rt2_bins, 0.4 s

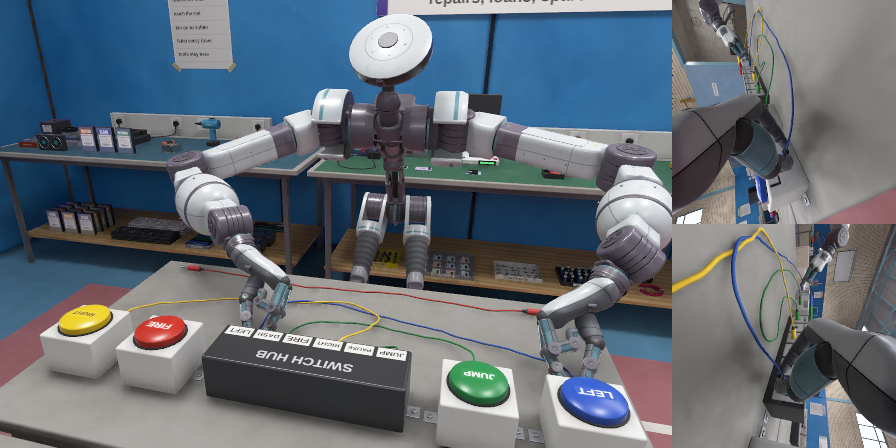R 904 -138 48, 79 4 -61, 0 100 7, 5, tips 21 40 153, 24 73 155, 9 56 78. L 903 432 46, 80 5 -60, 0 100 8, 4, tips 21 -40 153, 24 -74 155, 9 -55 78. Camera 1619 204 567, -90 -23 -36, -25 97 0

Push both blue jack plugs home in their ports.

0 126 128 127 128 128 128 242 128 128 128 128 129 128 128 127 131 126 128 127 128 128 128 246 128 127 128 127 127 128 128 128 132
